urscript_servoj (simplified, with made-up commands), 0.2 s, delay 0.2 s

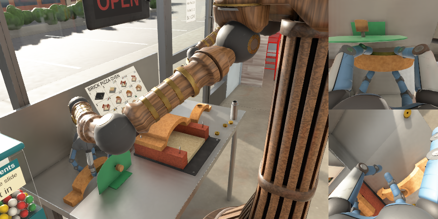R joints 69 93 -123 122 58 -53 -119, 579 -373 142, 26 1 -97, -96 -5 -26, 16, tips 0 -18 179, 146 0 157, 0 18 179, -145 0 158. L joints 66 66 -101 95 68 -85 -12, 629 402 85, -7 0 -100, -71 70 5, 91, tips 0 55 178, 55 0 179, 0 -55 179, -55 0 178. Torso joints 452. Base. Camera -125 1025 787, 47 -77 -43, -86 -50 -4
right: servoj([1.2088, 1.6199, -2.1488, 2.1255, 1.0165, -0.9177, -2.0712])
right: rq_move(234)
right: set_thumb([0.000, -0.018, 0.179])
right: set_index([0.146, 0.000, 0.157])
right: set_middle([0.000, 0.018, 0.179])
right: set_ring([-0.145, 0.000, 0.158])
left: servoj([1.1450, 1.1601, -1.7630, 1.6573, 1.1784, -1.4889, -0.2027])
left: rq_move(137)
left: set_thumb([0.000, 0.055, 0.178])
left: set_index([0.055, 0.000, 0.179])
left: set_middle([0.000, -0.055, 0.179])
left: set_ring([-0.055, 0.000, 0.178])
set_torso([0.452])
set_base([0.000, 0.000, 0.0000])

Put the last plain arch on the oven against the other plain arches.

right: set_thumb([0.000, -0.018, 0.178])
right: set_ring([-0.146, 0.000, 0.158])
left: rq_move(156)
left: set_thumb([0.000, 0.051, 0.179])
left: set_index([0.053, 0.000, 0.179])
left: set_middle([0.000, -0.044, 0.179])
left: set_ring([-0.046, 0.000, 0.179])
